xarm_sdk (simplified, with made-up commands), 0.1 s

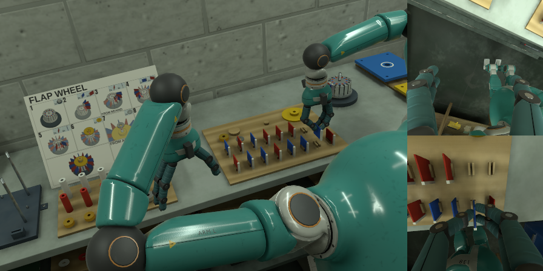R 392 -190 79, -1 -6 -100, -32 -95 6, 0, tips 0 -9 145, 12 7 146, -12 6 146. L 311 319 208, 0 0 -100, 0 -100 0, 126, tips 0 75 145, 12 -74 147, -12 -74 147. Base. Camera -270 594 777, 71 -41 -57, -57 -81 -13
right.set_servo_cartesian([392.4, -189.6, 79.4, 176.7, -0.5, -18.4])
right.set_gripper_position(0)
right.move_thumb(0.0, -8.9, 144.6)
right.move_index(11.5, 6.6, 145.8)
right.move_middle(-11.5, 6.2, 146.2)
left.set_servo_cartesian([311.2, 318.6, 208.2, 180.0, 0.0, 0.1])
left.set_gripper_position(850)
left.move_thumb(0.0, 75.1, 145.4)
left.move_index(11.5, -74.1, 146.5)
left.move_middle(-11.5, -74.1, 146.5)
base.move(0.0, 0.0, 0.0)

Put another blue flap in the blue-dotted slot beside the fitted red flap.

right.set_servo_cartesian([405.7, -205.5, 106.0, 176.8, -0.6, -14.2])
right.move_thumb(0.0, -0.7, 140.9)
right.move_index(11.5, 0.1, 143.1)
right.move_middle(-11.5, -0.2, 143.3)
left.set_servo_cartesian([311.2, 318.8, 208.4, 180.0, 0.0, 0.1])
base.move(0.2, 0.1, 0.0)
